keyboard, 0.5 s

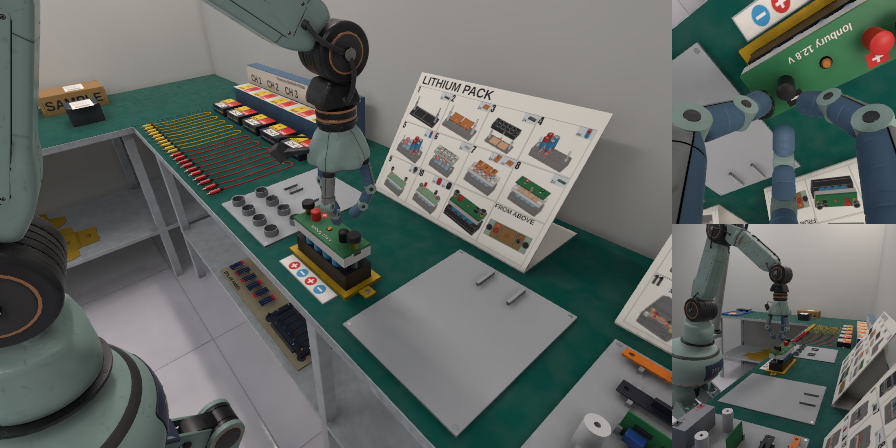R -8 347 540, 1 100 0, 40 0 92, 23, tips 0 -20 146, 17 10 147, -17 9 147. Base. Camera 490, -3 57 82, 100 5 0

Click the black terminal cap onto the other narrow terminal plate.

> a36 r55 s42 z27 thumb 0 -14 0 index 12 7 0 middle -12 7 0
